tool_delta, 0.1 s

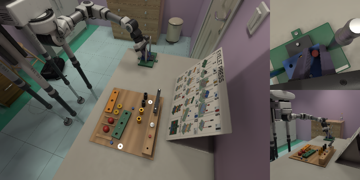R 60 585 721, 44 86 -27, -52 0 -85, 19. Base. Camera 639, -4 81 59, 100 5 0

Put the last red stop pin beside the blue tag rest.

R502500497
